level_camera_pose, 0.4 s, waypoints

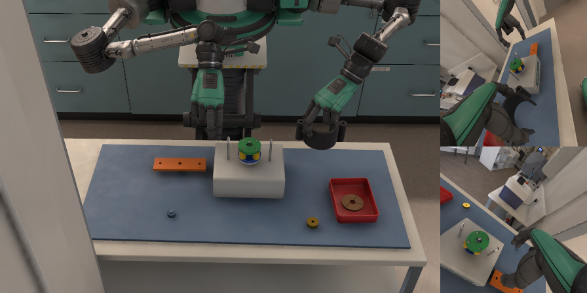R -19 804 981, -2 100 -1, -4 -1 -100, 66, tips 15 6 124, 24 87 125, 7 87 125, -10 40 66, -22 40 59. L 253 834 1020, -1 100 1, 83 0 55, 82, tips 16 2 125, 24 -95 126, 6 -95 126, -10 -43 56, -22 -41 51. Base. Camera 1808, -1 67 75, 100 1 0
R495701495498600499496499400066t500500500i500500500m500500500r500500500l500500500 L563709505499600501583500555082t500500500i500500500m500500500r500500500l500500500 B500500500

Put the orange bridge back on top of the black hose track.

R475710499497600501496501400066 L550689501499600501583500555067t500487502i500507501m500507500r500499500
